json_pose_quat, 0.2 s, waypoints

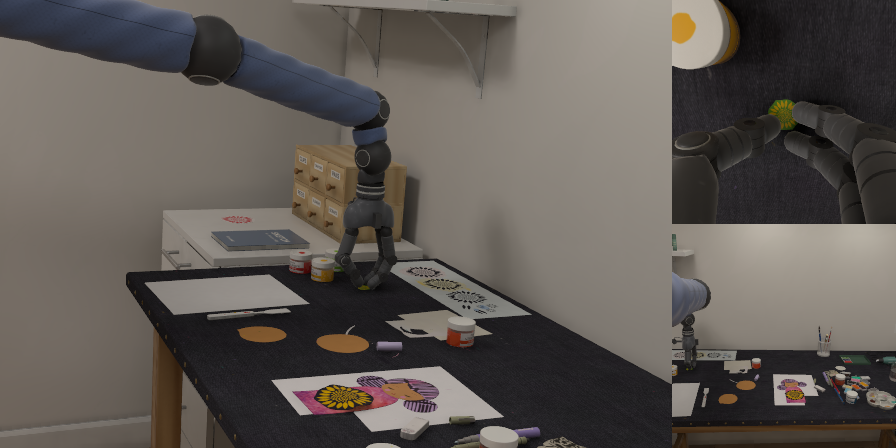R 1030 -112 782, 1 0 -100, 100 -1 1, 6, tips 0 -15 175, 15 17 177, -15 12 176. Camera 180 -1885 1335, 39 89 -22, 92 -39 7
{"arm": {"position": [1.030, -0.112, 0.782], "rotation": [0.003, 0.709, 0.705, 0.004], "gripper": 0.006, "thumb": [0.000, -0.015, 0.175], "index": [0.015, 0.017, 0.177], "middle": [-0.015, 0.012, 0.176]}}

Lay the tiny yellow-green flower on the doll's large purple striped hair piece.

{"arm": {"position": [1.031, -0.104, 0.782], "rotation": [0.003, 0.709, 0.705, 0.003], "gripper": 0.004, "thumb": [0.000, -0.013, 0.174], "index": [0.015, 0.013, 0.176], "middle": [-0.015, 0.013, 0.177]}}
